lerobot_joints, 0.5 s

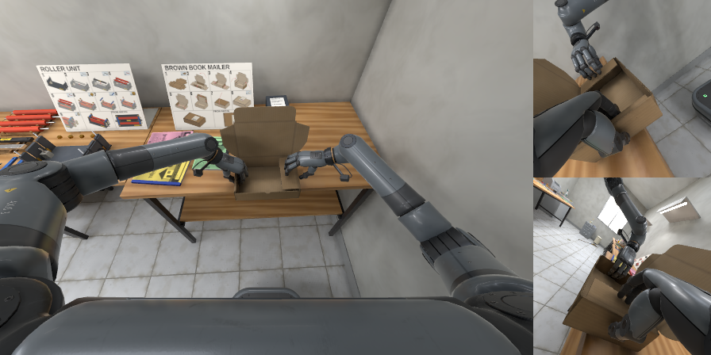R joints 24 40 -26 89 98 -62 -66, 560 -113 68, 7 38 -92, 14 91 38, 45, tips 16 16 124, 26 79 125, 6 77 124, -15 78 121. L joints 55 54 -73 90 106 -46 -56, 554 122 30, 0 0 -100, -5 100 0, 3, tips 17 -38 122, 24 -58 124, 6 -59 123, -14 -59 119. Torso joints 703. Base. Head 0 54. Camera 123 0 648, 59 0 -81, 0 -100 0
{"right_j1.pos": 24.3, "right_j2.pos": 39.7, "right_j3.pos": -26.3, "right_j4.pos": 89.4, "right_j5.pos": 98.3, "right_j6.pos": -62.3, "right_j7.pos": -66.4, "right_grip.pos": 47, "right_thumb_x.pos": 16.3, "right_thumb_y.pos": 16.0, "right_thumb_z.pos": 123.9, "right_index_x.pos": 26.4, "right_index_y.pos": 78.6, "right_index_z.pos": 125.0, "right_middle_x.pos": 5.6, "right_middle_y.pos": 77.0, "right_middle_z.pos": 123.8, "right_ring_x.pos": -15.4, "right_ring_y.pos": 78.0, "right_ring_z.pos": 120.9, "left_j1.pos": 55.3, "left_j2.pos": 53.8, "left_j3.pos": -73.3, "left_j4.pos": 89.7, "left_j5.pos": 105.9, "left_j6.pos": -45.9, "left_j7.pos": -56.2, "left_grip.pos": 3, "left_thumb_x.pos": 16.9, "left_thumb_y.pos": -38.4, "left_thumb_z.pos": 121.6, "left_index_x.pos": 24.5, "left_index_y.pos": -57.8, "left_index_z.pos": 123.7, "left_middle_x.pos": 5.6, "left_middle_y.pos": -58.6, "left_middle_z.pos": 123.2, "left_ring_x.pos": -13.7, "left_ring_y.pos": -59.2, "left_ring_z.pos": 118.9, "t1.pos": 702.7, "forward.pos": 0.0, "left.pos": 0.0, "turn_left.pos": 0.0, "pan.pos": -0.1, "tilt.pos": 54.1}

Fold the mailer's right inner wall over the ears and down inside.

{"right_j1.pos": 33.2, "right_j2.pos": 39.0, "right_j3.pos": -36.7, "right_j4.pos": 86.5, "right_j5.pos": 87.3, "right_j6.pos": -67.0, "right_j7.pos": -59.9, "right_grip.pos": 47, "right_thumb_x.pos": 16.4, "right_thumb_y.pos": 16.1, "right_thumb_z.pos": 124.0, "right_index_x.pos": 26.4, "right_index_y.pos": 77.3, "right_index_z.pos": 124.9, "right_middle_x.pos": 5.6, "right_middle_y.pos": 77.6, "right_middle_z.pos": 124.6, "right_ring_x.pos": -15.7, "right_ring_y.pos": 78.1, "right_ring_z.pos": 120.9, "left_j1.pos": 55.4, "left_j2.pos": 53.7, "left_j3.pos": -73.3, "left_j4.pos": 89.7, "left_j5.pos": 105.9, "left_j6.pos": -45.9, "left_j7.pos": -56.0, "left_grip.pos": 0, "left_thumb_x.pos": 21.7, "left_thumb_y.pos": -66.9, "left_thumb_z.pos": 107.6, "left_index_x.pos": 23.2, "left_index_y.pos": -39.9, "left_index_z.pos": 115.1, "left_middle_x.pos": 5.6, "left_middle_y.pos": -49.6, "left_middle_z.pos": 118.7, "left_ring_x.pos": -13.8, "left_ring_y.pos": -56.1, "left_ring_z.pos": 117.6, "t1.pos": 702.5, "forward.pos": 0.0, "left.pos": 0.0, "turn_left.pos": 0.0, "pan.pos": -0.1, "tilt.pos": 54.1}
